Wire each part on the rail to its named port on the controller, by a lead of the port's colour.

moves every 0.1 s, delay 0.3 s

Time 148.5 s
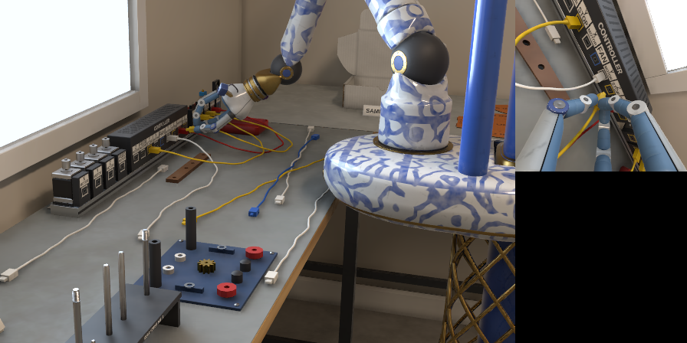C518 R466616690418557509484463591005t500486645i503502641m491511645e548505670

R497503501t500509495i498500499m508489494
Rt500507497i501501501m506490496
hold
hold
Ri499501500m506490495
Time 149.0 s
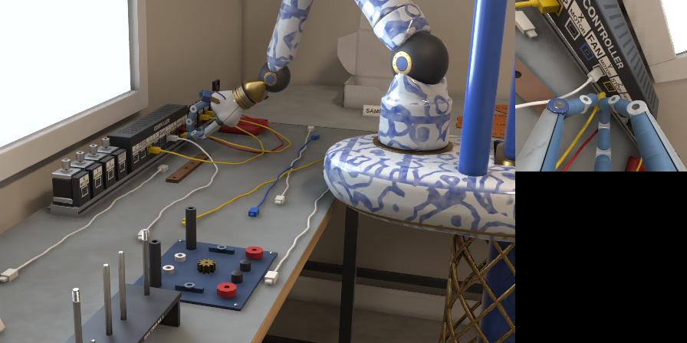C518 R463619692423559523499463593006t500486645i503502641m491511645e539506665

hold
hold
R496500501498502502500
R492500502497503504500
R491500503
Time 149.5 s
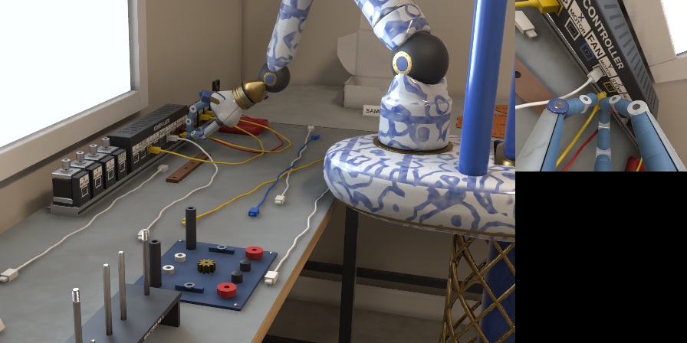C518 R463619692423559523499463593006t500486646i504503642m491511645e538506665

R493499502
R495499500t500509496i498498499m507490495
R496499500
R497500501
R498501502
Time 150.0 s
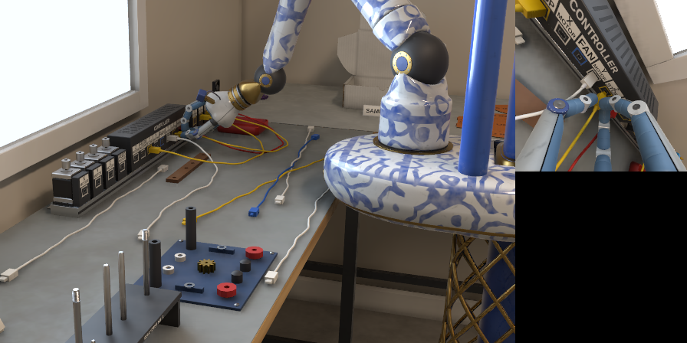C518 R459619693421557523502465594006t500486646i504503642m491511645e538508666

R498501502t500510496i497498498m509489494
R497500501499501501500t500511495i495497497m511488493
R496501500496500501500t500512494i494496496m512487491
R496503501494500502500i494496496
R496502501499500501500
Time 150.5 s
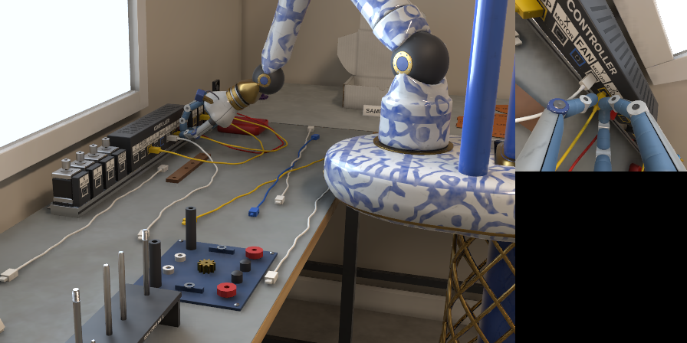C518 R459619693421557523503465594006t500486646i503502642m491511645e537508666

R496500500504500499500
R496500499505500498500
R496500500
hold
hold
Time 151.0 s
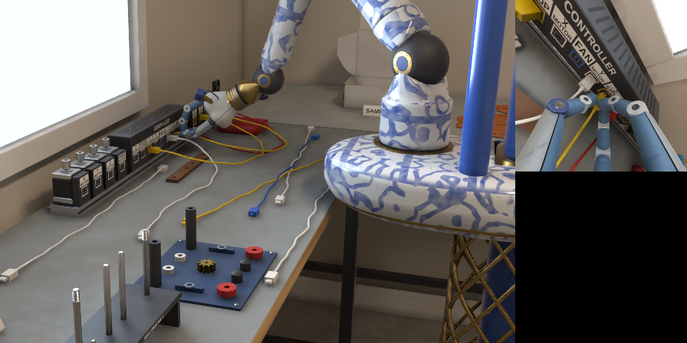C518 R458619693421557524503466594005t500486646i503502641m491511645e537509666

R497501501500500506500t500514493i493495495m515486490
R498501500500500511500
R499502500499500513500
R499501501499499514500
R499501500499499514500
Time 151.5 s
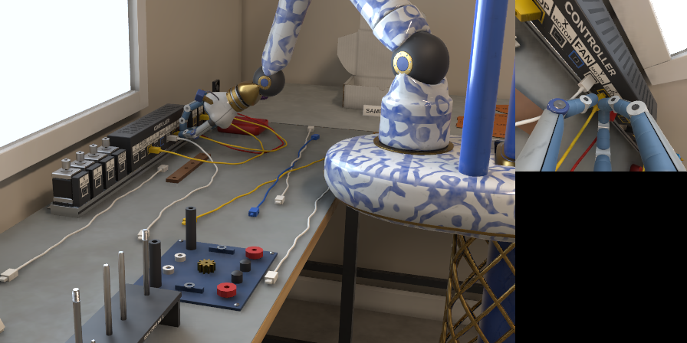C518 R458619693419553524505465594005t500486646i502502641m491511645e537509667

R499502500498499514500
R498504501495500510500
R498504502492500506500
R497500501
R496498500501499500500
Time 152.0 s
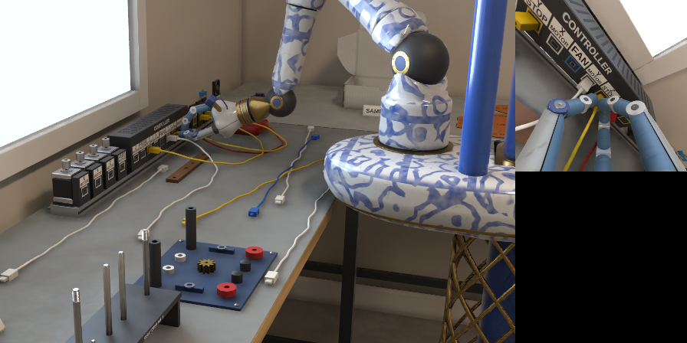C518 R459619693409534523512470595004t500486646i502501641m492511645e538519676

R496500499510499498500
R495503498515500497500
R495501499
R496497501500500500500
R496499502493499502500
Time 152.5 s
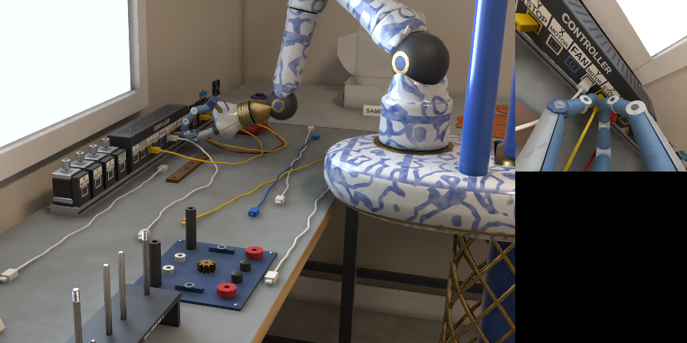C518 R459620693408533523512467594004t500486646i502501641m492511645e538520678

R496503502490499503500
R496502501495500502500
R496498501501500500500
hold
hold
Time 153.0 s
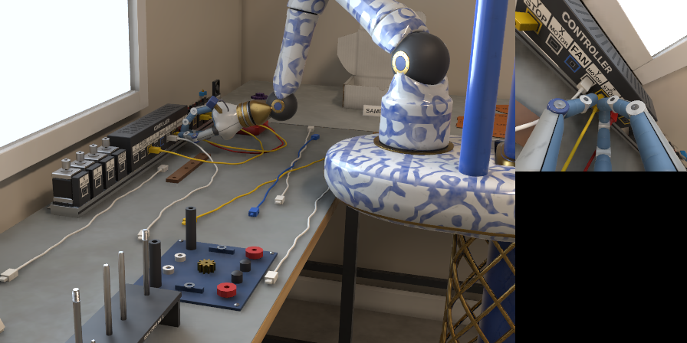C518 R459620693408533522512471595004t500486646i502501640m492511645e538521678

hold
R496502501495500502500
R496504502490500503500
R495502502
R495498501501499500500
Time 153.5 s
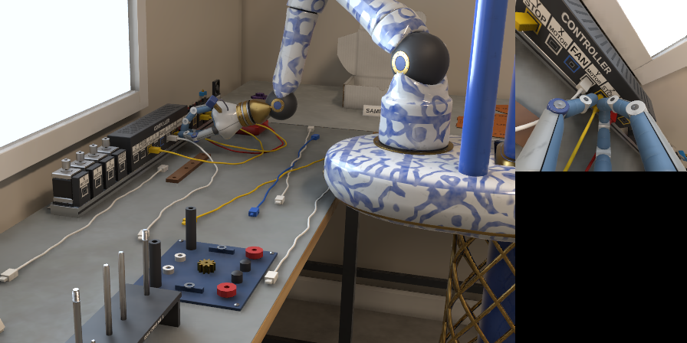C518 R458619693408533523512470595004t500486646i502501640m492511645e538520677

R495499500507499499500
R495501500510500498500
R495503499511500498500
R495503499510500498500
R495500500504500499500
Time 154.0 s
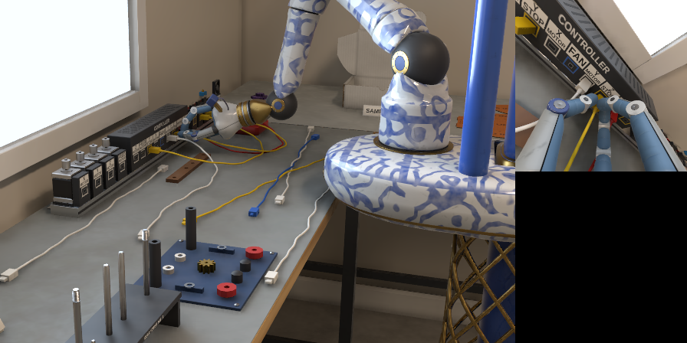C518 R458620693408533522512472595004t500486646i502501640m492511645e539521679

R495497501498500500500
R495497502495500502500
R496500502494499502500
R496501502495499502500
R496500501498500501500
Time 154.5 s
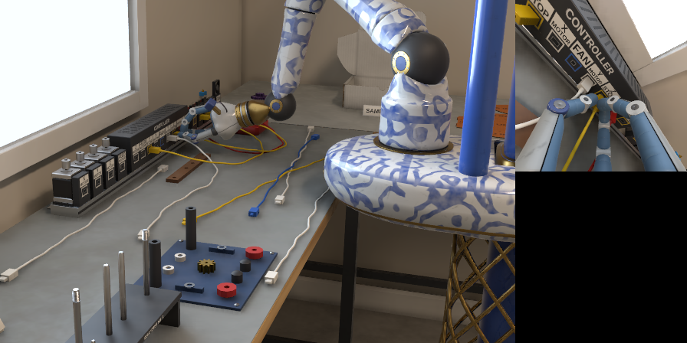C518 R458619693409533524512466593004t500486646i502501640m492511645e537520677

hold
hold
hold
R495504501
R495506501
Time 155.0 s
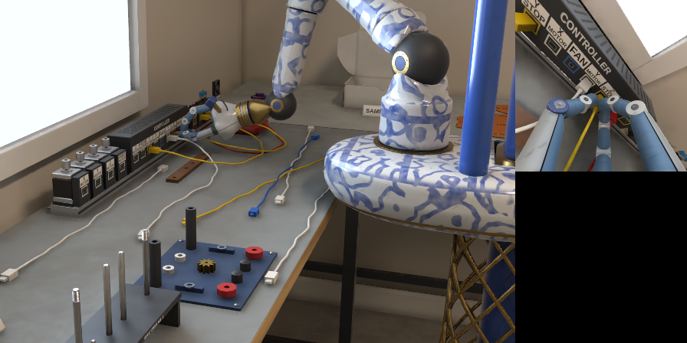C518 R458620693408533523513470594004t500486646i502501640m492511645e538521678

R494502502
R494497502
R494500501
R494504501
R494502501
